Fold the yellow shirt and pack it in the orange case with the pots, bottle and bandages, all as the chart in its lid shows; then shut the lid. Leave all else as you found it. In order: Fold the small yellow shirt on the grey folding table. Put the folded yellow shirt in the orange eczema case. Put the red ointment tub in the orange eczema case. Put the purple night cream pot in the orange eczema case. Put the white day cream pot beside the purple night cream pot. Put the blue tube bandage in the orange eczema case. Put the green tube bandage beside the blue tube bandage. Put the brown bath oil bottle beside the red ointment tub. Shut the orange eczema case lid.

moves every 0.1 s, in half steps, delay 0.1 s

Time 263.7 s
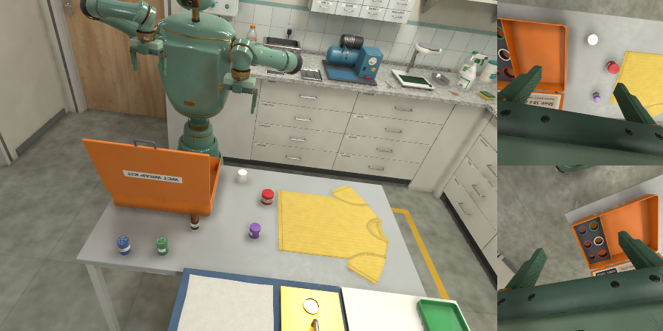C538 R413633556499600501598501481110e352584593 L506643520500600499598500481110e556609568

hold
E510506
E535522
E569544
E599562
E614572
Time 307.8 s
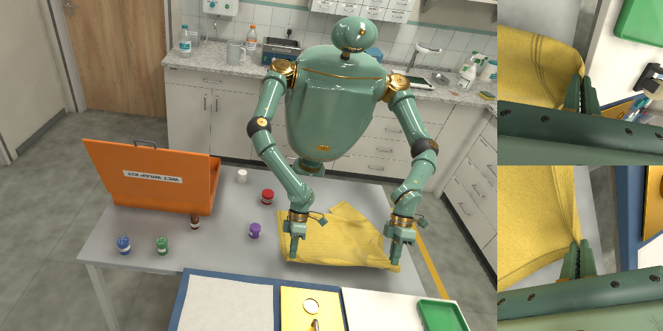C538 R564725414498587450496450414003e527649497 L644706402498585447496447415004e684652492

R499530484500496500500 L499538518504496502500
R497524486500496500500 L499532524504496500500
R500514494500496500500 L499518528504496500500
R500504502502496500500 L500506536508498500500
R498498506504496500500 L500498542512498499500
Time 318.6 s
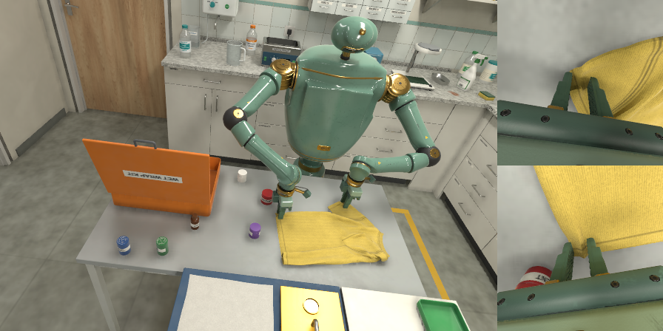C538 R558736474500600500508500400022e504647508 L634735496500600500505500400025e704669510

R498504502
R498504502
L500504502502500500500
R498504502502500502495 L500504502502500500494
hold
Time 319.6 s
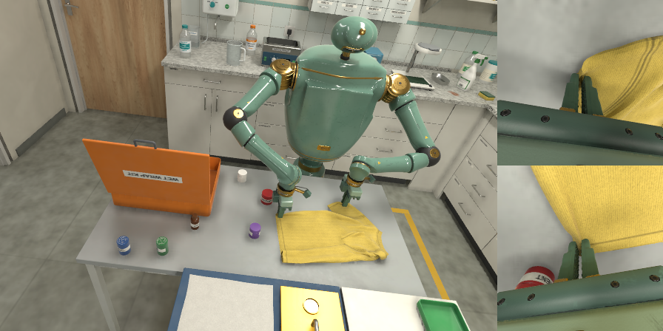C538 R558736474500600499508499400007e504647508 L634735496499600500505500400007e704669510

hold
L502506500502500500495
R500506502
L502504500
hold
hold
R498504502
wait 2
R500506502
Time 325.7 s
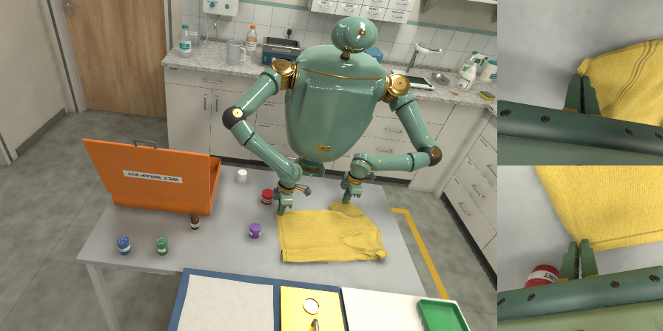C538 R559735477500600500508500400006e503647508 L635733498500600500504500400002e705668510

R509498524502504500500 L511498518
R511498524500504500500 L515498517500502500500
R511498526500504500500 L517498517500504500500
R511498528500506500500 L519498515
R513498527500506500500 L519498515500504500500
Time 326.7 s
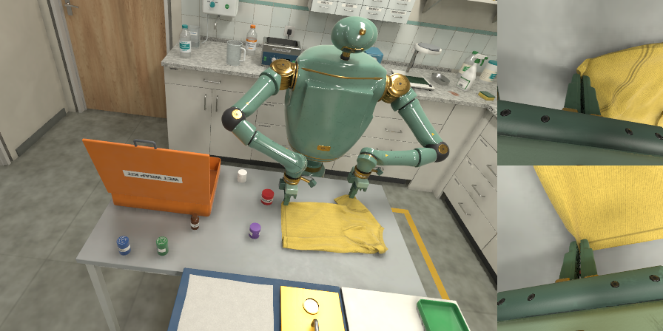C538 R566734490500600500499500400004e503649509 L643731506500600499498499400002e715665516

R504500508
hold
hold
hold
R500500502500502500500
R500498500 L500496498
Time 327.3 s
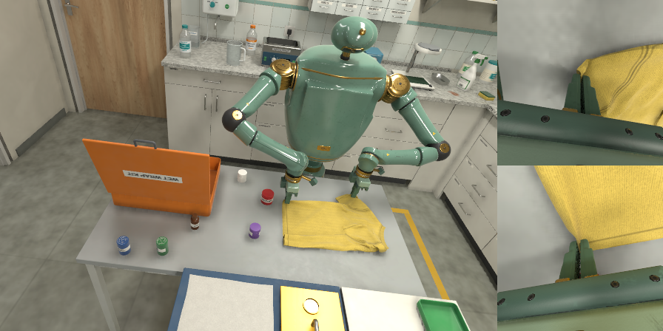C538 R567734492500600500497500400004e503649509 L646732508501600499497499400002e716665517

R500494498 L502488496
R500488494 L502476490500500502500
R500484492500498500500 L499466482
R500484490 L499462476502498500500
R499484488 L499464472502498500500
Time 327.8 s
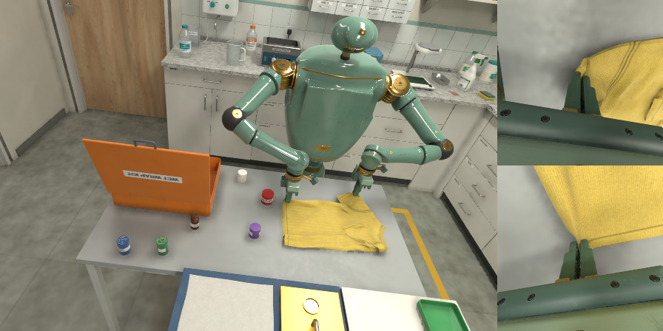C538 R567731491500600500497500400004e503648509 L646726505500600499497499400002e717662516

R499486488 L499466470
R499488486 L501470468
R501488484500498500500 L500474464502498502500
R501488482502498500500 L498476460
R499490482 L498478458502498500500
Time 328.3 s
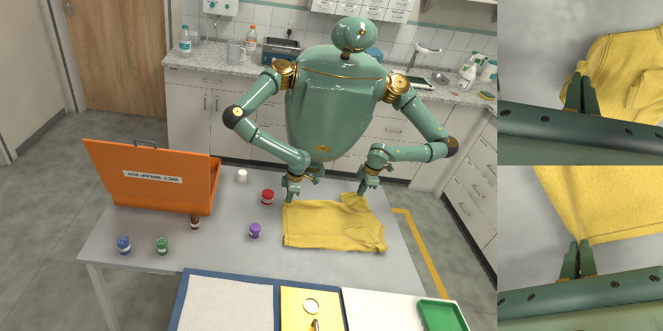C538 R567728487500600500498500400004e503645508 L646718497499600501499501400002e716657511

R499490482502500500500 L500478458
R499490480504500500500 L500480456504500500500
R501492480504498500500 L500484454504500500500
R501496480504498500500 L500490454504500500500
R499498482504500500500 L500494456504498500500
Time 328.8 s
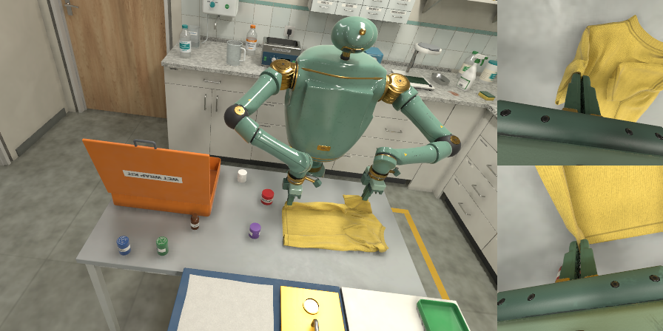C538 R567726482500600503499503400004e505644506 L646713485499600504499504400002e714652507

R499498482506500500500 L498500458504498500500
R499500482506498500500 L498504458504500500500
R501504480506498500500 L500510458506500500500
R501506480508500500500 L500514458508498500500
R499506482510500500500 L500518458508498500500
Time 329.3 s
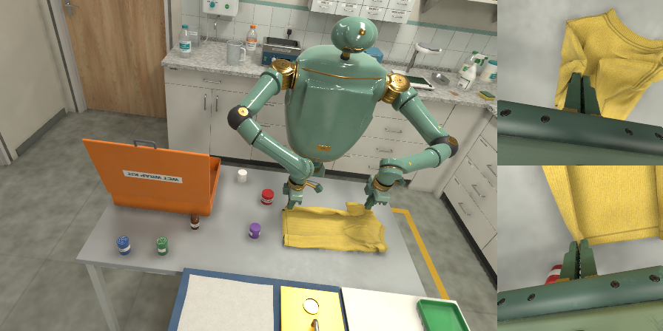C538 R567726476500600509500509400004e508643504 L646713473499600510500510400002e709652503

R499506482510498500500 L498520458508498500500
R501508484508498500500 L498522462508498500500
R501510486508500500500 L501524466506500500500
R499510488508500500500 L501526468506500500500
R501512488506500500500 L501530470506500500500
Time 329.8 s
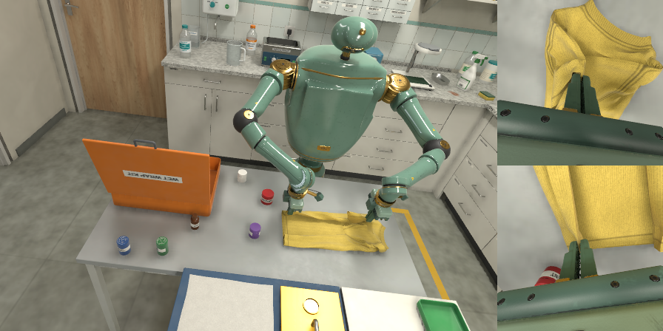C538 R567729471500598518501518402004e514645501 L646720461499598519502519402002e700654499

R499514488506500500500 L499532472504500500500
R500516490506500500500 L499536472504500500500
R500514492504500500500 L501534478504500500500
R500510494504500502500 L501526486502500500500
R500506496 L500514494
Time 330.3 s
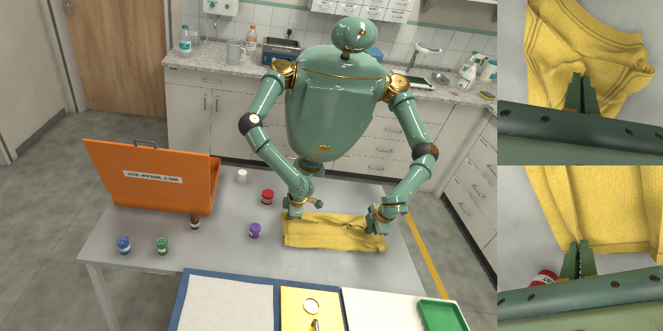C538 R567733468500597523501523403004e519647500 L646729454499597525502525403002e689658496

L500506498
hold
hold
R500498494500500500516 L500496492500500500518
R499494488500500500525 L499494484500500500526
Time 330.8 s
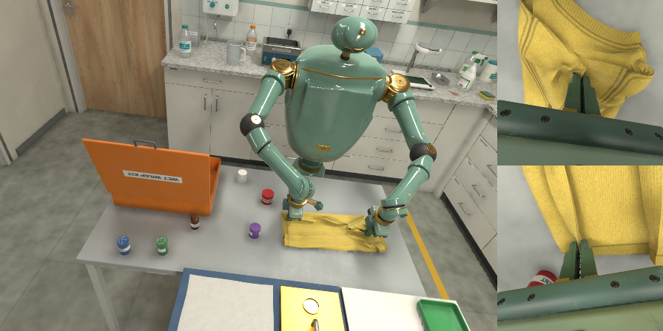C538 R567733468500597524501524403004e520648499 L646730453499597524502524403002e688659496

R499492486 L497492484
R499490488500500500505 L497490488500500500506
R500486490 L500486490
R500482492500500500506 L502482490500500500505
R500478494 L500478492
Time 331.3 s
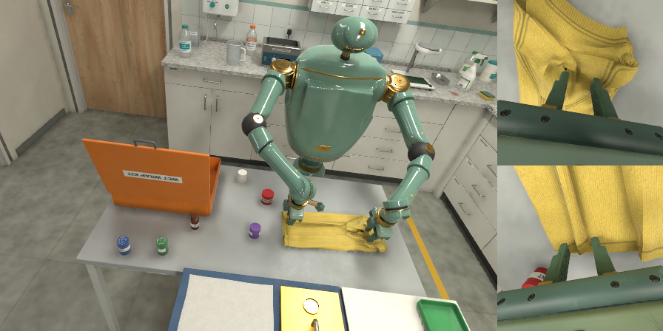C538 R567731464500597524501524403034e522646498 L645728449499597524502524403034e684657495

R500478498 L500478496
R500486500
hold
hold
L500498500
R500498500 L500496500
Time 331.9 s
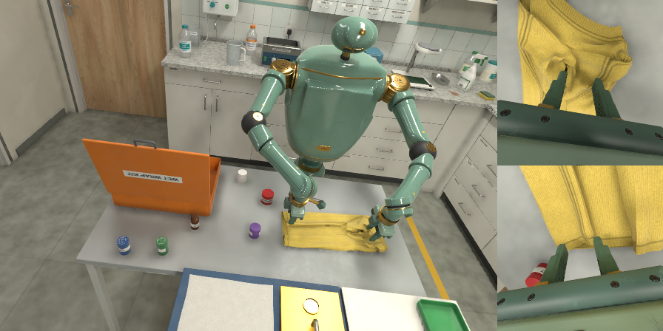C538 R567727463500597524501524403040e521644498 L645724448499597524501524403039e685655494

R500484500496502500500 L500486500496502500500
R502468502490502500500 L500474498490502498500
R504446502484504501500 L500456496484504499500
R504430502480506501500 L500442494480508499500
R506434504482508499500 L500444494484510501500
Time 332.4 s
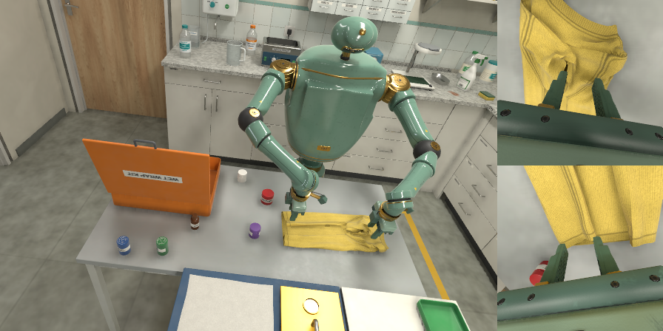C538 R567723463500598520500520402040e517640498 L645720447500598519500519402039e689653494

R506448506486510499500 L500456496490510500500
R508460506490510496500 L498464496494510500500
R510466506492510496500 L498468496496512500500
R510468506494512496500 L498470496496512502500
R510468506494514496500 L498470498498512502500
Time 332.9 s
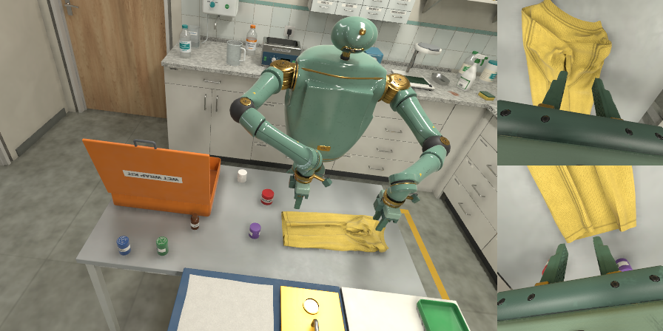C538 R569708464502600505491505401040e510633501 L645708446501600507491508401039e694648494

R512470507492514496500 L498470496498514500500
R512472507492514496500 L496472496498516500500
R512472505494514496500 L494472498498516500500
R512474507494516496500 L494474498498516500500
R514476507494518496500 L496474496498518502500
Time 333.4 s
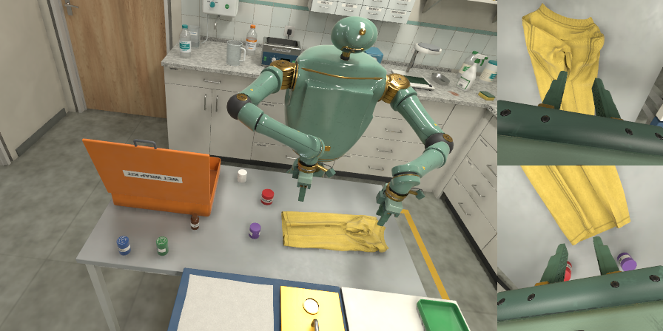C538 R572700466506600497478499402040e507630502 L644700445501600505478505403039e695645493

R514474507494518496500 L494474498498518502500
R514476507494518496500 L494476498498518500500
R516478507494520496500 L494478498498520500500
R516478507496522496500 L494478498498522500500
R516478507496522496500 L492478498498522500500
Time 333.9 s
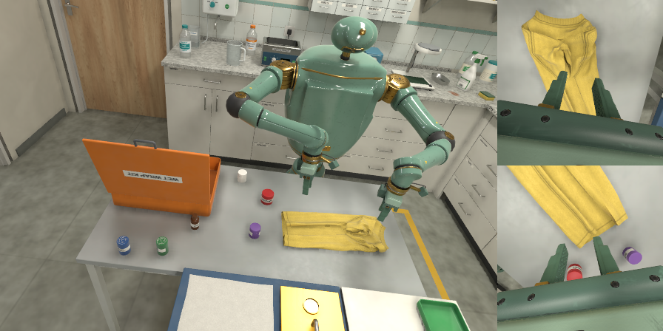C538 R577692467509599489460493409040e506629502 L643693444501600503460503409039e694642492

R518480509494522496500 L492480496498524502500
R518480509494524496500 L492482496498524502500
R520482509496526496500 L492482498498524500500
R520484507496526496500 L492482498500526500500
R520486509496526496500 L490484498500528500500
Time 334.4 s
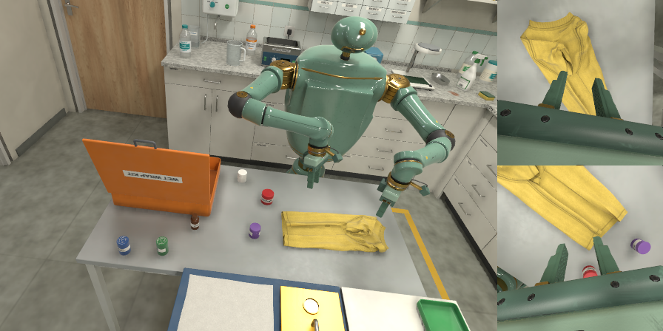C538 R582687469509598482440491420040e508628501 L640688443501600501440501420039e693640491

R520484509496528496500 L490486498498530500500
R520486509498530496500 L490486498498530502500
R522488509498532496500 L490486498500530502500
R522490511498532496500 L488488499500532500500
R522490511498532496500 L488490499498532500500
